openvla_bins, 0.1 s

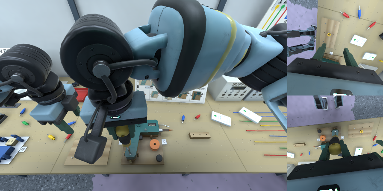R -51 96 276, 1 72 70, -99 9 -9, 31. L -236 89 366, 0 71 70, 0 -70 71, 57. Base. Head 0 45. Camera 498, 0 -71 -71

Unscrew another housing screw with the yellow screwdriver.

128 128 128 128 104 103 1 128 128 128 128 128 128 131 128 128 128 128 128
